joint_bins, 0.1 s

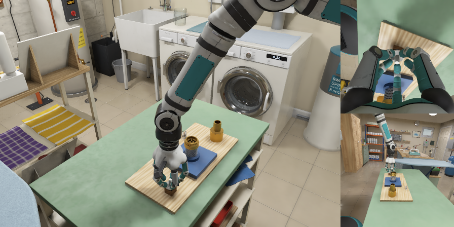R joints -23 63 88 0 29 67, 578 220 66, 0 0 -100, 72 -70 0, 29, tips 0 -21 146, 19 -6 147, 15 21 146, -12 16 147, -19 -6 147. Torso joints 862. Base. Camera 267 775 730, 40 -74 -54, -88 -47 -2

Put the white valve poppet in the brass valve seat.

128 128 128 128 128 128 34 128 129 128 127 128 128 127 127 128 129 127 128 130 128 128 128 128 128 128
